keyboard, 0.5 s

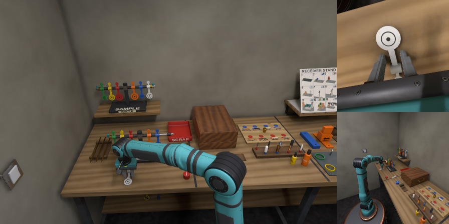R -263 923 847, -1 100 8, -100 0 -3, 33. Base. Camera 939, -2 52 86, 100 4 0

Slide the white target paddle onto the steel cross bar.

> d1 r7 x33
